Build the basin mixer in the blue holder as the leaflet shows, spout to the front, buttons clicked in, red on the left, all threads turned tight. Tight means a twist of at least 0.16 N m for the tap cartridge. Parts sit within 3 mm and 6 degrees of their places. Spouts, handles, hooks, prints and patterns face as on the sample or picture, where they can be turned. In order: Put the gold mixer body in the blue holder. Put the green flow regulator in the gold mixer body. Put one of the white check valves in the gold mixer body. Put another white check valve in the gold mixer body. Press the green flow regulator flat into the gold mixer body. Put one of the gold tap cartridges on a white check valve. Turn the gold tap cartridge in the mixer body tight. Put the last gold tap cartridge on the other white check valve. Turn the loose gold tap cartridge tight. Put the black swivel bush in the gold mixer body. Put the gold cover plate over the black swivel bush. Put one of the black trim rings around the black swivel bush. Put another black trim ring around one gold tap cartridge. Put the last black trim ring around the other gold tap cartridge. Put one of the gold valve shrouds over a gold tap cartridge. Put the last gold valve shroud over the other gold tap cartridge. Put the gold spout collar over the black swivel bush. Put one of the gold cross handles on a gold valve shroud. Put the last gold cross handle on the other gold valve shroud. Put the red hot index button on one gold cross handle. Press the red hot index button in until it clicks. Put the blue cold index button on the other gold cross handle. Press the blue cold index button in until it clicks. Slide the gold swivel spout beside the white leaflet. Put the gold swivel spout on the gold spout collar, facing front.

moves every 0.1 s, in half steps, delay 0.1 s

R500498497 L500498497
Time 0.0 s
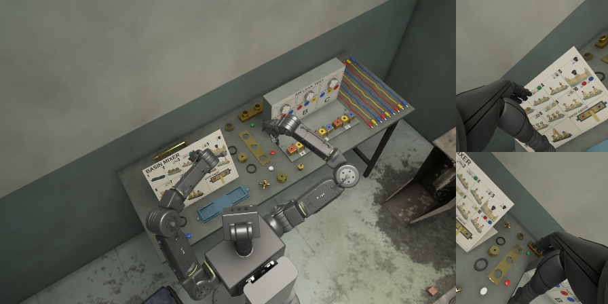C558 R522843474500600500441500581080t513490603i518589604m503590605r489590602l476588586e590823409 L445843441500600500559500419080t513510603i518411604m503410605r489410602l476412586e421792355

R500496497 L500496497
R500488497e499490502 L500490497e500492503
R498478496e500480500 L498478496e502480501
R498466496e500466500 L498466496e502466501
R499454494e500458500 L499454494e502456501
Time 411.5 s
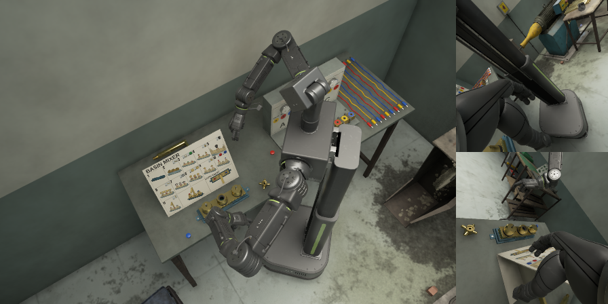C558 R484865497495600502458500409062t512502605i520577605m505577605r492533555l482533550e544793565 L484892384500600500404500473062t513498605i520423606m505423606r492466555l482467550e490808327

R433560593502496501500
R428574578502496504500
R426584564
R425592552502496504500
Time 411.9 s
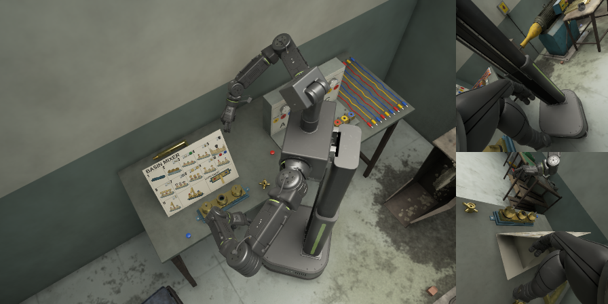C558 R472874514494600502460500408062t512502605i520577605m505577605r492533555l482533550e542798564 L484892384500600500404500473062t513498605i520423606m505423606r492466555l482467550e490808327

R424596544
R423600536503498502500e424570454
R425604530503498502500e424576444
R431606522505498504500e424582434
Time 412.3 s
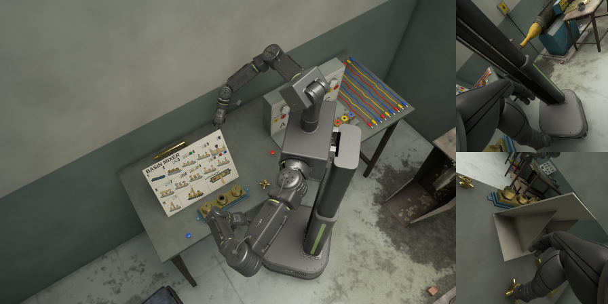C558 R459891522493600502462499408062t512502605i520577605m505577605r492533555l482533550e530809559 L484892384500600500404500473062t513498605i520423606m505423606r492466555l482467550e490808327

R440600514e434584429
R456584503e447572432
R471562498e463554444
Re478530467
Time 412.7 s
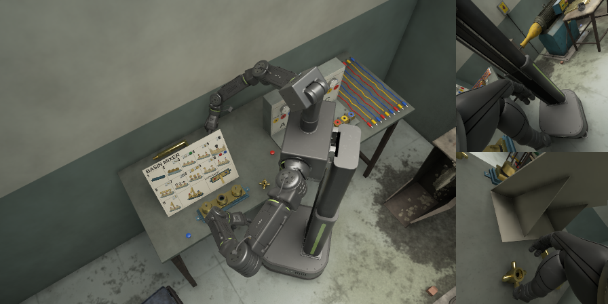C558 R448908526492600503463500407062t512502605i520577605m505577605r492533555l482533550e519822548 L484892384500600500404500473062t513498605i520423606m505423606r492466555l482467550e490808327

R497514498
hold
R503500500
hold
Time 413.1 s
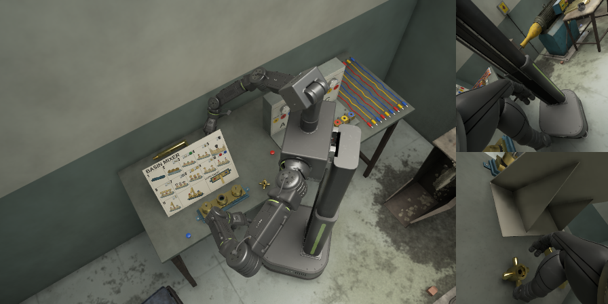C558 R446912525492600504463500407062t512502605i520577605m505577605r492533555l482533550e516826544 L484892384500600500404500473062t513498605i520423606m505423606r492466555l482467550e490808327

hold
hold
R501498498
R501498498
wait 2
R502502501499498502500t500504500i500495500m500496500
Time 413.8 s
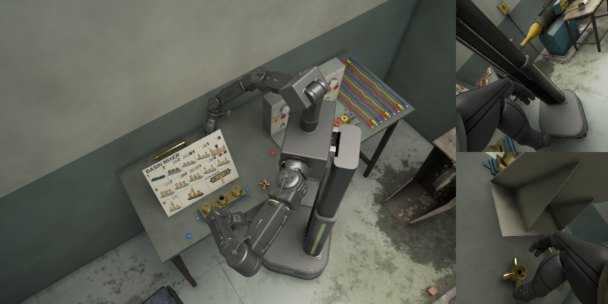C558 R446912525492600504463501407062t512502605i520577605m505577605r492533555l482533550e516826544 L484892384500600500404500473062t513498605i520423606m505423606r492466555l482467550e490808327

R502506501m500495500
R502514501t500504500i500495500m500495500
R500516500t500504500i500495500m500495500
R500520500499500502500t500504500i500495500m500495500
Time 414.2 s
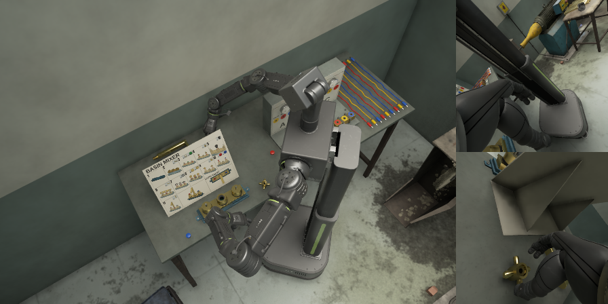C558 R446914525491600503464500407053t513505605i520571605m505572605r492533555l482533550e516827543 L484892384500600500404500473062t513498605i520423606m505423606r492466555l482467550e490808327

R502520501t500504500i500495500m500495500
R503518500t500504500i500495500m500495500
R503514500t500504500i500495500m500495500
R503510500t500504500i500495500m500495500
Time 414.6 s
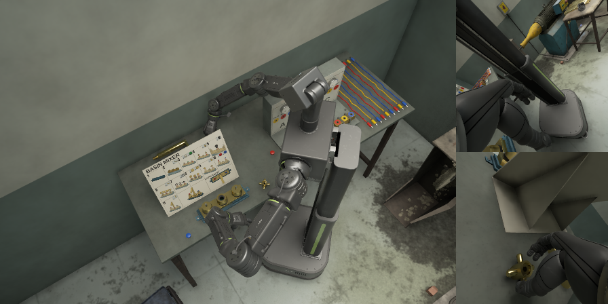C558 R445917525491600503464499407043t513510605i520565605m505566605r492533555l482533550e515830540 L484892384500600500404500473062t513498605i520423606m505423606r492466555l482467550e490808327

Rt500504500i500495500m500495500
Rt500504500i500495500m500495500
Rt500504500i500495500m500495500
Rt500505500i500495500m500495500
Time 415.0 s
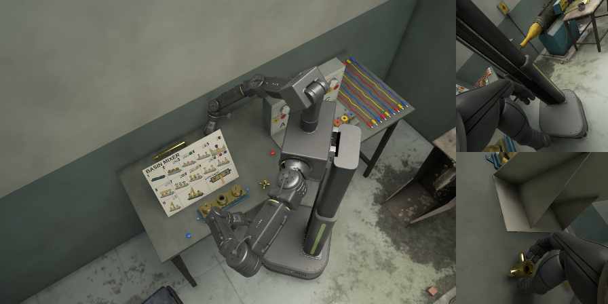C558 R445918525491600503464499407032t513515605i520559605m505560605r492533555l482533550e515832538 L484892384500600500404500473062t513498605i520423606m505423606r492466555l482467550e490808327

Rt500505500i500495500m500495500
Rt500505500i500495500m500495500
Rt500505500i499500500m500494500
Rt500501500m500494500
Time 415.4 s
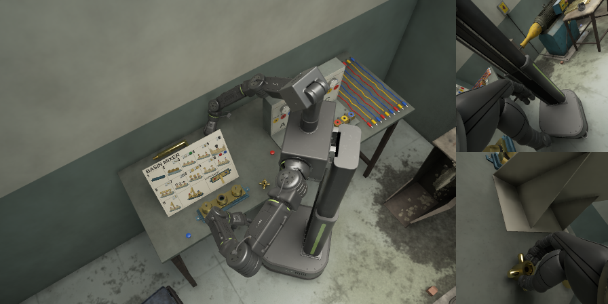C558 R445918525491600503464499407023t513518605i520554606m505554606r492533555l482533550e515831538 L484892384500600500404500473062t513498605i520423606m505423606r492466555l482467550e490808327

R503500500i500502500m500494500
Rt500512498i500494499m500496498
Rt501523494i499489497m500493496r500500498l500500498
Rt502531489i498486495m500490493
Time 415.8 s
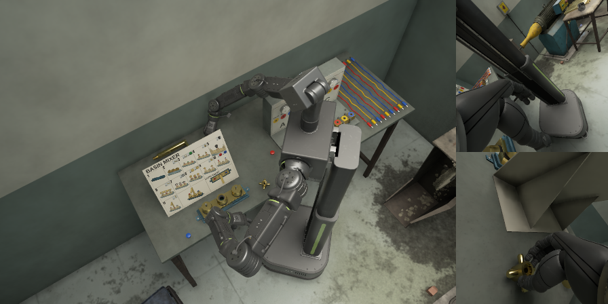C558 R445918526491600503464499407021t513518605i520553605m505552606r492533555l482533550e515831539 L484892384500600500404500473062t513498605i520423606m505423606r492466555l482467550e490808327

Rt502528490i498488496m499489494r500500497
Rt503528490i498487496m499487494l501500498
Rr500500498
Rr500500498l501500498
hold
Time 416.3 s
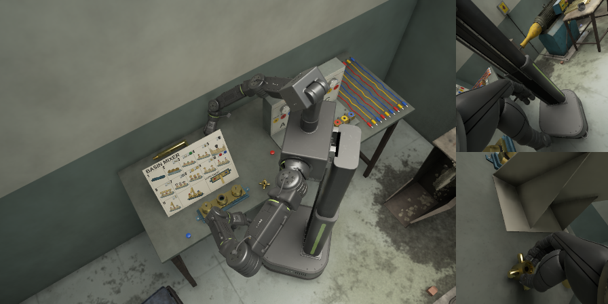C558 R445918525491600503464499407018t512521605i520552605m505552605r492533552l483533547e515831538 L484892384500600500404500473062t513498605i520423606m505423606r492466555l482467550e490808327

Rt504527490i498487495r500500498l500500498
hold
Rr500500498l500500498
R504498498
R508484496
R515466491r499501499l500501499
R536446478502498501500t503520494i498490497m500491496e532446562
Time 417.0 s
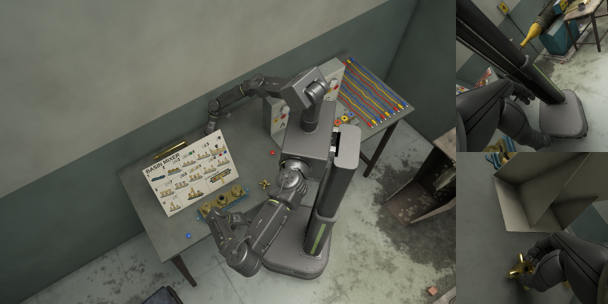C558 R445918525491600503464499407018t512521605i520552605m505552605r492533549l483533544e515831539 L484892384500600500404500473062t513498605i520423606m505423606r492466555l482467550e490808327

R561436462m500490496e548432574
R585434448500496500500t503523492i498488496m500489495r500501499l500501500e557428573
R597436439t502526491i498486495m499488495e555430562
R599438433496494499500t502527490m499487494r500501499e548434549
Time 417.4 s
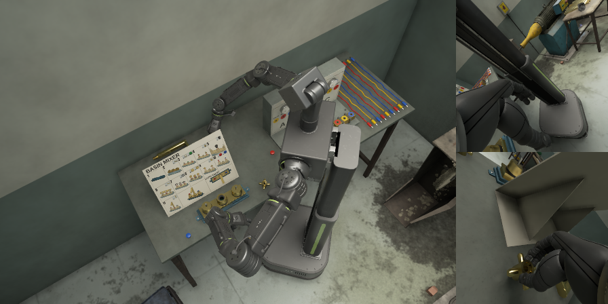C558 R451910521490599504464500407019t513521605i520553606m505552605r491534548l482534543e522821551 L484892384500600500404500473062t513498605i520423606m505423606r492466555l482467550e490808327

R599442433r500501499e538434538
R599444431498494499500e530436529
R597446429498494499500e531444525
R592446420498494499500e527464517
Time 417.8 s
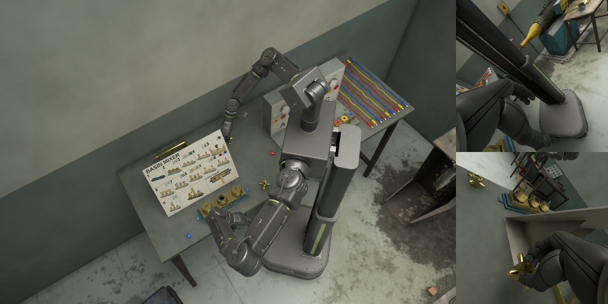C558 R470899509490599503467499406018t513521605i520553606m505552605r492535547l482535543e530808559 L484892384500600500404500473062t513498605i520423606m505423606r492466555l482467550e490808327

R582450410498494499500e524488512
R567456397498494499500e503506500
R549464388498494499500e482520491
R528472379498494499500
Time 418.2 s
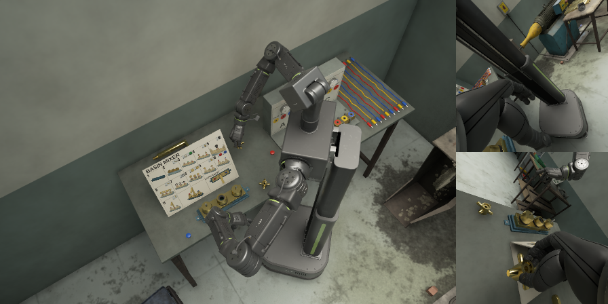C558 R483891497490599503470499405018t513521605i520553606m505552605r492535547l482535543e534804561 L484892384500600500404500473062t513498605i520423606m505423606r492466555l482467550e490808327

R509480374
R493486371499496502500
R482492373499496502500
R473496373499496502500t502526491i497485494r500501500
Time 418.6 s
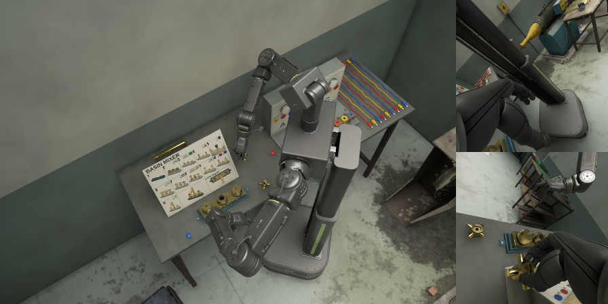C558 R487887476491600502473499404018t513521605i520553606m505552605r492535547l482535543e525811556 L484892384500600500404500473062t513498605i520423606m505423606r492466555l482467550e490808327

R472500375497496500500
R472502378497496500500
R475506388
R480514413499496502500
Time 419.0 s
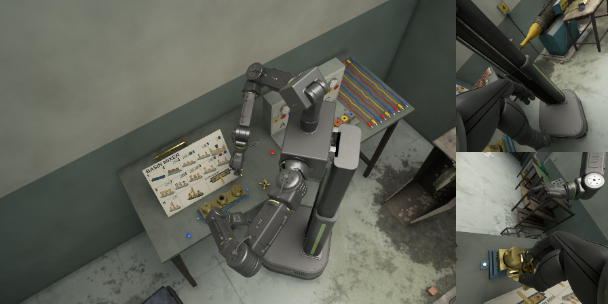C558 R482886452490600501476499403018t513521605i520552605m505552605r492536547l482535543e511820542 L484892384500600500404500473062t513498605i520423606m505423606r492466555l482467550e490808327

R486520440e467520445
R495518471
hold
R502502501
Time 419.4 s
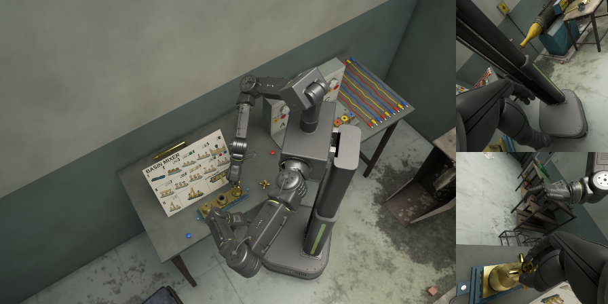C558 R479889439490600501478498403018t513521605i520552605m505552605r492536547l482535543e504824531 L484892384500600500404500473062t513498605i520423606m505423606r492466555l482467550e490808327

hold
hold
hold
hold
Rt501526490m500488495
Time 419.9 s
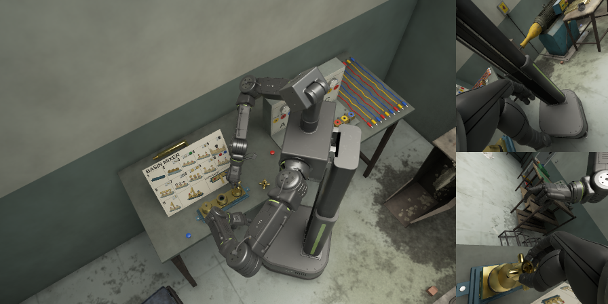C558 R479890439490599500478498403018t513521605i520552605m505552605r492536547l482535543e504824531 L484892384500600500404500473062t513498605i520423606m505423606r492466555l482467550e490808327

R503498502
hold
hold
R502500504500502497500
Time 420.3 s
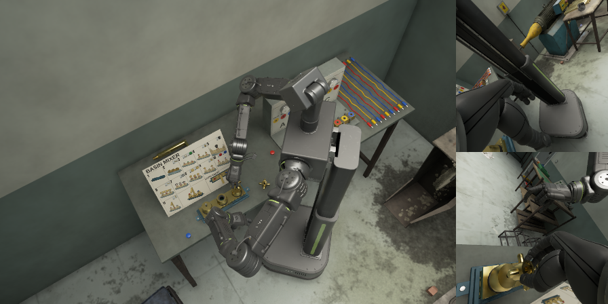C558 R479890439490599500478498403018t512521604i520552605m505552606r492536547l482535543e504824531 L484892384500600500404500473062t513498605i520423606m505423606r492466555l482467550e490808327

R500504503498502493500
R499508504499502492500
R500508503
R502508501
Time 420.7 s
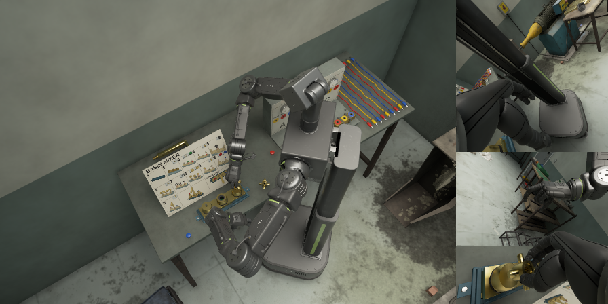C558 R478891439493600500477498403018t512521604i520552605m505552606r492536547l482535543e503824531 L484892384500600500404500473062t513498605i520423606m505423606r492466555l482467550e490808327

R503508500
R504508501
R504508501
R503508502
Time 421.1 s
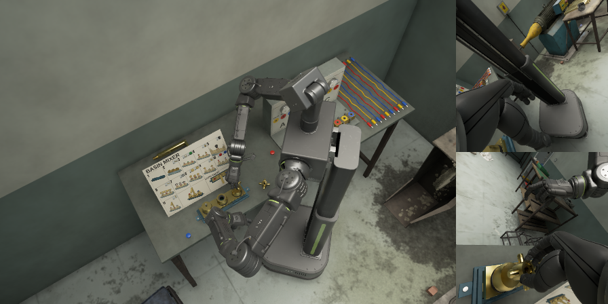C558 R478892439494600500476499403018t511521604i520552605m505552606r492536547l482535543e503825530 L484892384500600500404500473062t513498605i520423606m505423606r492466555l482467550e490808327

hold
hold
Rt504526491m500487494
hold
hold
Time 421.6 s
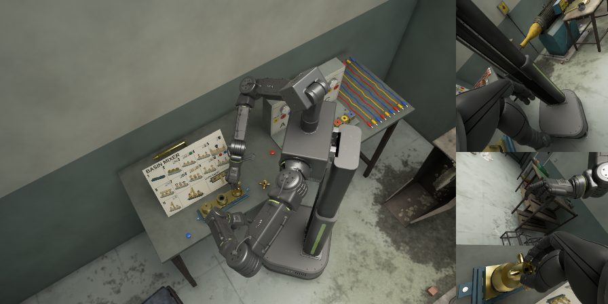C558 R478893439494600500477498403018t511521604i520552605m505552606r492536547l482535543e503825530 L484892384500600500404500473062t513498605i520423606m505423606r492466555l482467550e490808327

Rt506536484i497480491m499482491
R505506504t507541479i497478489m499480489
R506510502t507541478i496477489
R505514504t507541478m499480489
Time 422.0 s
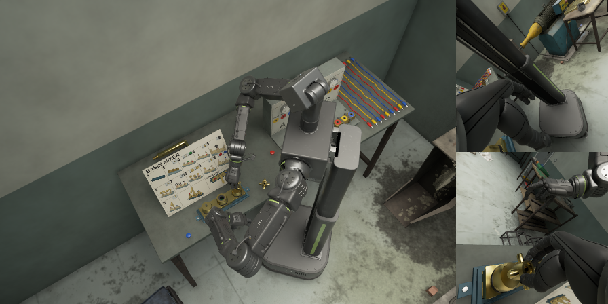C558 R478893439494600500477498403018t512521604i520552605m505552605r492536547l482535543e503825530 L484892384500600500404500473062t513498605i520423606m505423606r492466555l482467550e490808327

R505516504
R505518504
R505520504
R505522504
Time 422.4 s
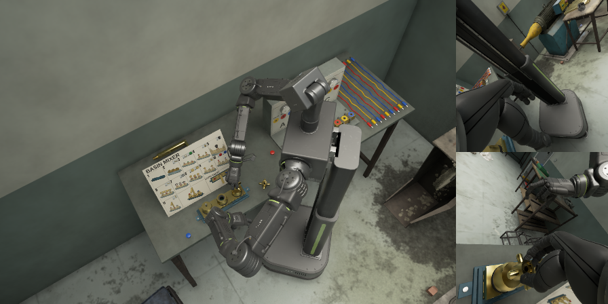C558 R478894439493600500477498403017t511522604i521551605m506552605r492536547l482535543e504826530 L484892384500600500404500473062t513498605i520423606m505423606r492466555l482467550e490808327

R505522504
R505522504
R505522504t509541478
R505522504
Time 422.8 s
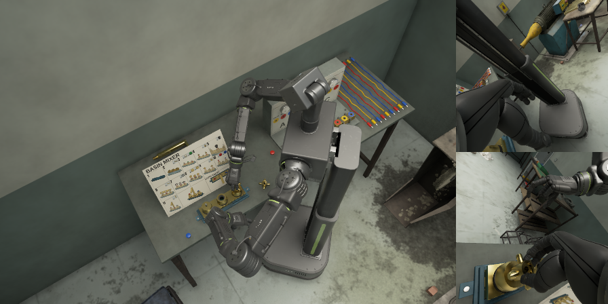C558 R478896439494600500476498403017t511522604i521551605m506552605r492536547l482535543e504827529 L484892384500600500404500473062t513498605i520423606m505423606r492466555l482467550e490808327

R505520504
hold
hold
R506508505501516498500t509540480i495479490m498482491l500500499
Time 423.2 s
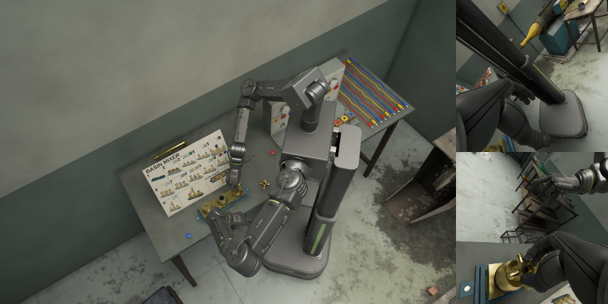C558 R478898439493600500476498403017t511521604i521551605m506552605r492536547l482535543e504828529 L484892384500600500404500473062t513498605i520423606m505423606r492466555l482467550e490808327

R505504504501528498500t509536483i495481491m498484492
R505504504501528498500t509534485i496482492m498485493
Rt509532487i496483493m498485494
R509504502500506500500t508530488i493483492m502489495
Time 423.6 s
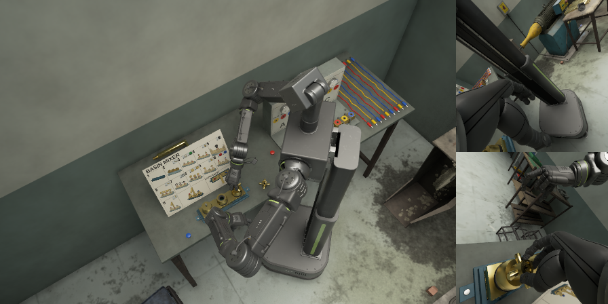C558 R478898439494600501464499407016t512522604i525550605m504550604r492536547l482535542e507832530 L483892384500600500404500473062t513498605i520423606m505423606r492466555l482467550e490808327

Rt507529489m500490495
Rt506528489
R510504500500502500500t507527490
R509502502500512500500m501490496
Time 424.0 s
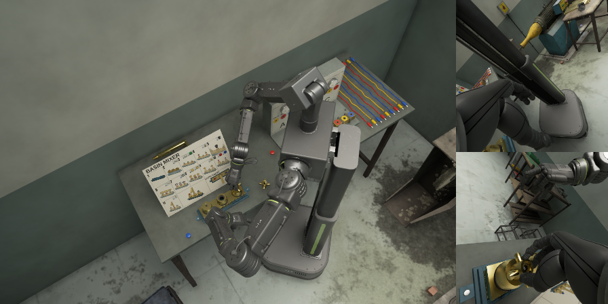C558 R478898439494600501463498407016t513522604i524552605m504551605r492536547l482535542e508833530 L483892384500600500404500473062t513498605i520423606m505423606r492466555l482467550e490808327

R507500501498522499500t508526490
R507500501498520499500
hold
R509500502500504500500i492481492
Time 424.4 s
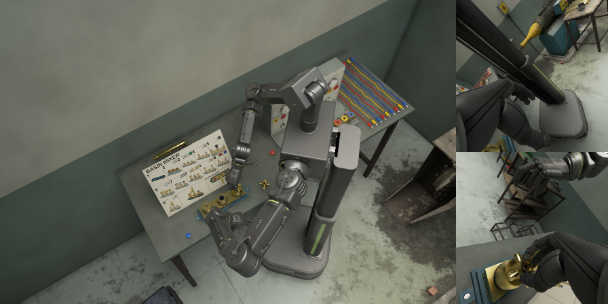C558 R478898440494600501455498411017t513522604i524552605m505551605r492536547l482535542e510836530 L483892384500600500404500473062t513498605i520423606m505423606r492466555l482467550e490808327

hold
hold
R504498501500500500500t507526491i502483494
hold
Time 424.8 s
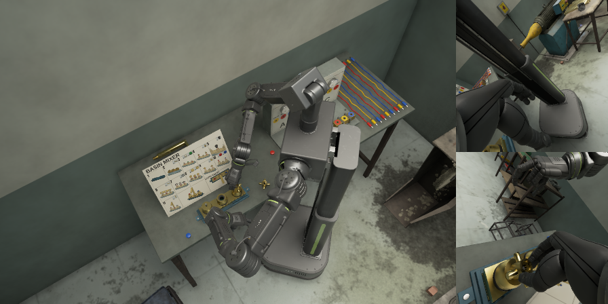C558 R477898440493600501453498412017t514522604i514554605m505550605r492536547l482535542e511836530 L483892384500600500404500473062t513498605i520423606m505423606r492466555l482467550e490808327

hold
Rt504526490i499481492m499494497
Rt503522493i498483494m499495498 Lt500499500m500501500
Rt501510498i499493498m500498499 L508496512t500496500i500503500m500505500
Rt501500500i501500500m501500500 L516492531500498500500
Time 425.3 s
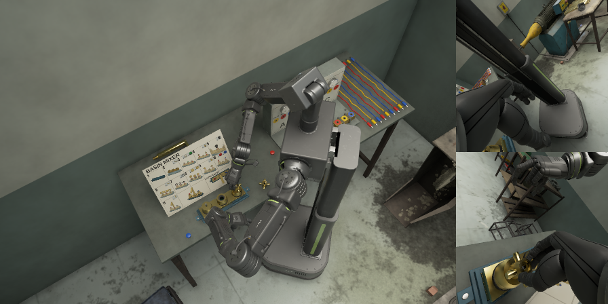C558 R477897440493600501454498411017t515522605i518554606m505549605r492536547l482535542e511836530 L484892384500600500404500473062t513498605i520423606m505423606r492466555l482467550e490808327

Rt501499500i501501500m501501500 L530498562500494500500t500496500m500505500
Rt501499500i500502500m500501500 L543508591500488500500t500496500i500503500
R506488502t501499500i500502500m500502500 L554518612500484500500
R503474505500500497500t501497500i500504500m500505500 L559522622500480500500i500503500
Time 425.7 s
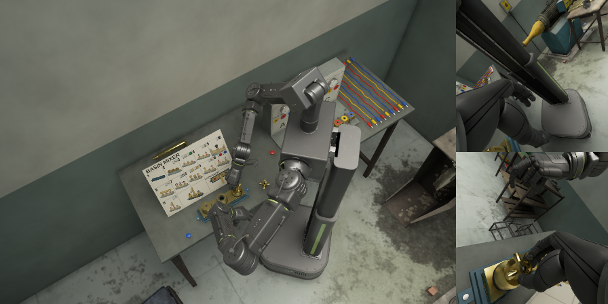C558 R477897440493600501454498411022t515519605i519556606m506551605r492536547l482535542e511836530 L487892392500600500404500470053t513493605i520427606m505429606r492466555l482467550e487810330

R487456520t499492499i500509499m500514499r500500503l500499503 L559524624502480501500t500496500i499501500m500503499e448550574
R463444537501500496500t498493499i501508499m500514499r500499504l501498503 L561526626502478501500t499500500i500500499m500500499e451552581
R441440555499500494500t498497500m500509500r500498506l500499505 L558528626502478501500t500501500i500501500e454554589
R426440567499500494500i501502500r500499503l500499503 L558528626501478498500i500501500e462560595
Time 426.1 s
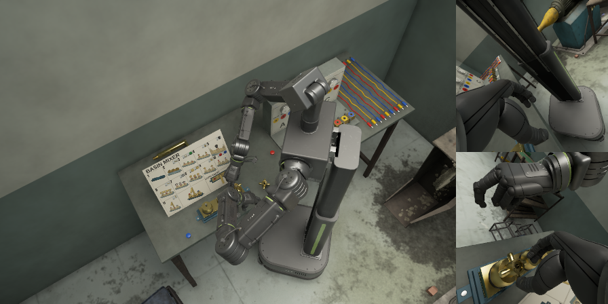C558 R475891442495600501454499411037t514513604i519563605m505563605r492536549l482534544e509831532 L497896413500600499408499460047t513490605i520429606m505431605r492466555l482467550e478819342

R421442570499500494500r500500503 L558530626503478500500
R420442572499500494500t499501500m500499500r500500502l500500501 L561530626503478500500
R422444568499500494500l501500501 L559534622502480501500
R425448565499500494500l501500501 L556540616502482501500
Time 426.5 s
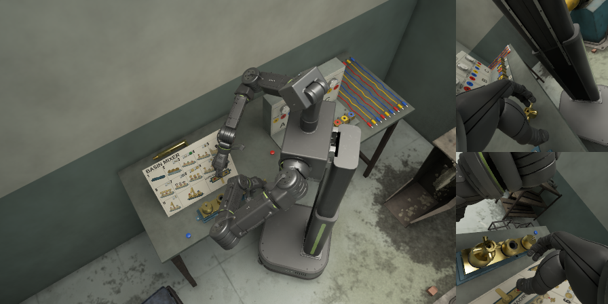C558 R462882454498600501454500411040t513513605i520566605m506566605r492535553l482533548e506819538 L506902434500600499414500448049t513492605i520430606m505429605r492466555l482467550e472829358

R436456554r500499501l500500501 L543546591502486501500
R452466541l500500502 L529548559502490501500
R473480524 L516536528
R490490510 L508520509
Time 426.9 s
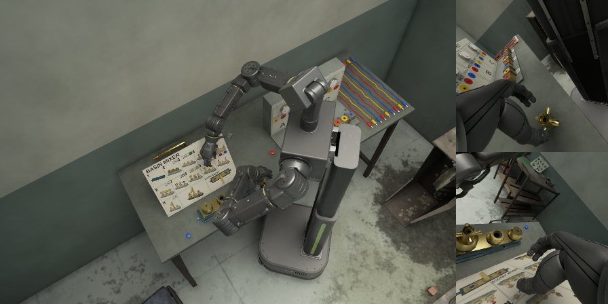C558 R450874464501600500454501411039t513513605i520565605m505565605r492534555l482533549e506812540 L514909451500600499419500441049t513492605i520430606m505429605r492466555l482467550e473840373

R499496502
L501502498
hold
hold
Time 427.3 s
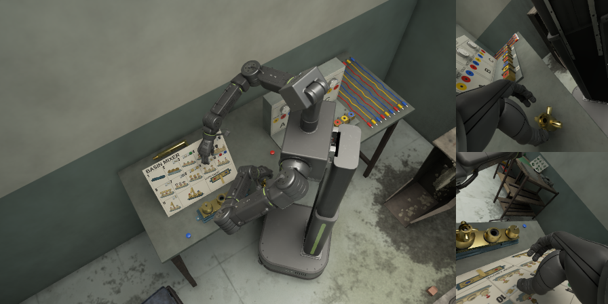C558 R448873465501600501454501411039t513513605i520565605m505565605r492534555l482533550e506812540 L514912453500600500420500440049t513492605i520430606m505429605r492466555l482467550e474841375

hold
hold
R502500497
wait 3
L501508498500498500500t500496500i500504500m500504501
L501518498t500495500
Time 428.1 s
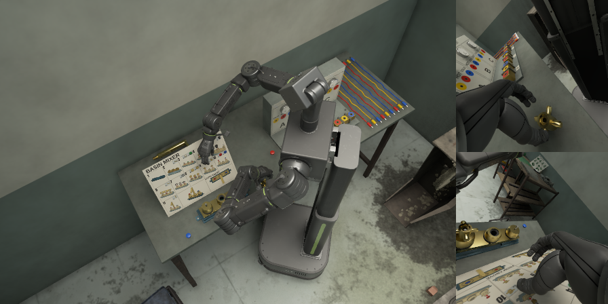C558 R448873465501600501454501411039t513513605i520565605m505565605r492534555l482533550e506812540 L514912453500600500420500440049t513492605i520430606m505429605r492466555l482467550e474841375

L501528498i500504500m500505500
L501532498503498500500t500496500i500505500m500506500
L501526498t500496500i500505500m500506500
L501518498t500496500i500506500m500505500
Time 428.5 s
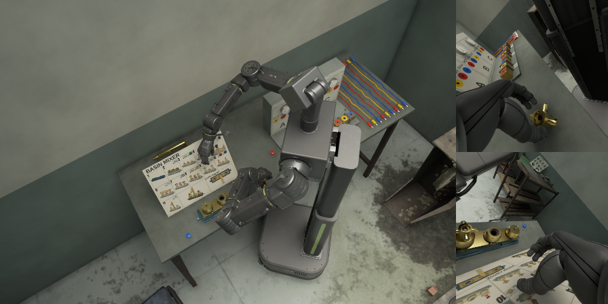C558 R448873465501600501454501411039t513513605i520565605m505565605r492534555l482533550e506812540 L514917453500600500421500439038t513487605i520436606m505436605r492466555l482467550e476843375

L501510498500500500500t500496500i500506500m500505500
Lt500496500i500506500m500506500
Lt500495500i500506500m500505500
Lt500495500i500506500m500506500
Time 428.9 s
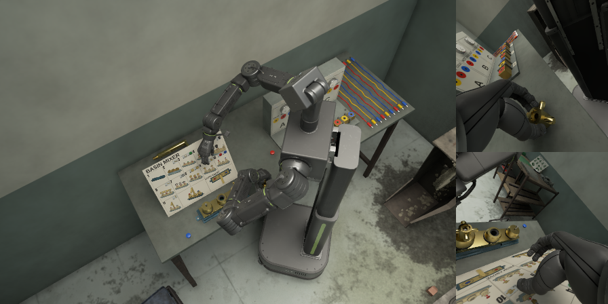C558 R448873465501600501454501411039t513513605i520565605m505565605r492534555l482533550e506812540 L514919452500600501421501439026t513482605i520443606m505443606r492466555l482467550e477844375

Lt500498500i500501500m500500499
Lt500490497i500505498m500504498l500500499
Lt501488497m500504498r500500498l500500498
Lt501487497i499507498m500507498l501500498
